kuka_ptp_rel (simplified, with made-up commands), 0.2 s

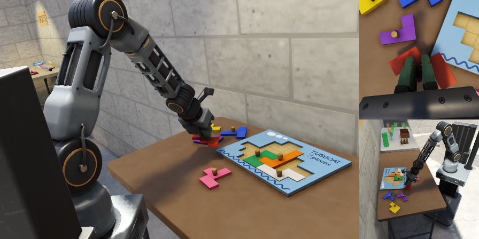R joints 31 26 119 -92 -3 -92, 492 -247 88, 51 -25 -82, -44 -90 0, 13. Torso joints 448. Base. Camera -474 -359 502, 92 18 -34, 13 -98 -16

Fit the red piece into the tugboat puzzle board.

PTP_REL {A1 0.67, A2 1.41, A3 -1.91, A4 -2.87, A5 4.98, A6 8.93}
GRIP(0.0)
